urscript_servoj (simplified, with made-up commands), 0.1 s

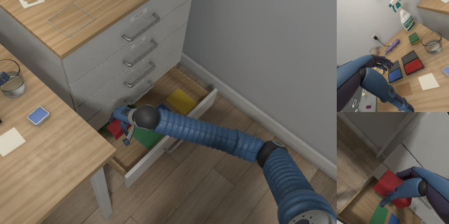R joints 44 42 -28 110 27 -72 35, 777 -315 441, 5 1 -100, 100 2 5, 33, tips 15 12 145, 23 60 142, 6 59 142, -10 59 138. L joints 126 33 -81 98 68 -98 76, 833 95 935, 0 0 -100, -97 -26 0, 116, tips 15 27 139, 23 -111 142, 6 -111 142, -10 -112 137. Torso joints 88. Camera 305 96 1637, 28 -43 -86, -74 -66 9
right: servoj([0.7645, 0.7309, -0.4938, 1.9168, 0.4639, -1.2613, 0.6074])
right: rq_move(183)
right: set_thumb([0.015, 0.012, 0.145])
right: set_index([0.023, 0.060, 0.142])
right: set_middle([0.006, 0.059, 0.142])
right: set_ring([-0.010, 0.059, 0.138])
left: servoj([2.1951, 0.5752, -1.4079, 1.7158, 1.1813, -1.7069, 1.3223])
left: rq_move(0)
left: set_thumb([0.015, 0.027, 0.139])
left: set_index([0.023, -0.111, 0.142])
left: set_middle([0.006, -0.111, 0.142])
left: set_ring([-0.010, -0.112, 0.137])
set_torso([0.088])

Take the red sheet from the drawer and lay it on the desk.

right: servoj([0.8185, 0.7445, -0.4823, 1.9783, 0.5151, -1.3613, 0.6221])
right: rq_move(184)
right: set_index([0.023, 0.059, 0.142])
right: set_middle([0.006, 0.060, 0.142])
